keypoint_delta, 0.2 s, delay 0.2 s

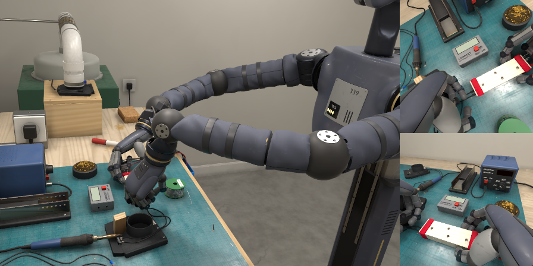R -140 511 854, 22 81 -54, -93 0 -37, 37, tips 15 20 124, 24 71 126, 6 72 126, -10 40 66, -21 39 59. L -73 504 749, 31 89 35, 84 -42 34, 6, tips 17 -32 106, 18 -62 108, 7 -44 74, -10 -40 66, -21 -39 60. Camera 533, 4 39 92, 100 -9 0

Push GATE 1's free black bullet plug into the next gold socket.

R500503500483500493518500507t500513497i499492498m500492498r500500499l500500499 L499507502504498502496502499t500500500i500500501m500500500r500500500l500500499
